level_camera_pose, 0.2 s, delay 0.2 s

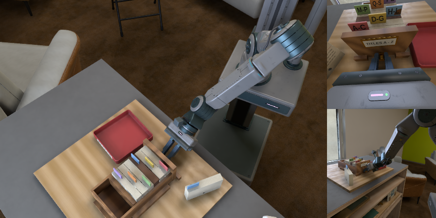R 8 1012 503, -59 59 -55, -69 0 73, 16. Base. Camera 1997, 0 82 58, 100 0 0
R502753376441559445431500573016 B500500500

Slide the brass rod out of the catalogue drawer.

R503753377441559445431500573000
